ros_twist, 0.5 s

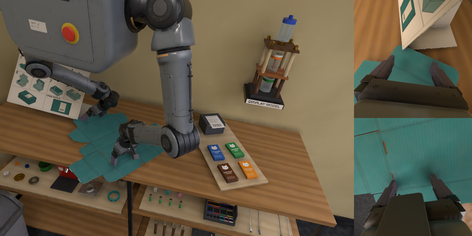R 160 -26 18, 10 24 -97, 92 -40 0, 90. L 341 294 49, -6 71 -70, 99 -7 -15, 94. Base. Camera -538 -465 836, 79 22 -57, 34 -94 10

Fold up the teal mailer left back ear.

right_twist: {linear: {x: 0.000, y: 0.000, z: 0.000}, angular: {x: 0.00, y: 0.00, z: 0.00}}
right_gripper: {position: 0.090}
left_twist: {linear: {x: 0.000, y: 0.000, z: 0.000}, angular: {x: 0.00, y: 0.00, z: 0.00}}
left_gripper: {position: 0.094}
cmd_vel: {linear: {x: 0.000, y: 0.000}, angular: {z: 0.000}}
